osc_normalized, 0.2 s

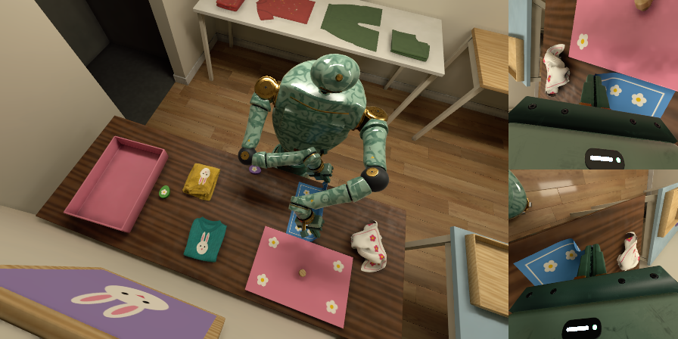R 292 174 124, 0 65 -76, -1 76 65, 2. L 572 179 123, 25 63 -73, 2 -76 -65, 2. Base. Camera 821 -85 1124, -41 -10 -90, -32 95 5

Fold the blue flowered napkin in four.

[-0.001, -0.024, -0.056, 0.098, 0.002, 0.001, 0.89, -0.001, -0.022, -0.058, 0.097, -0.015, -0.020, 0.91, 0.000, 0.000, 0.000]
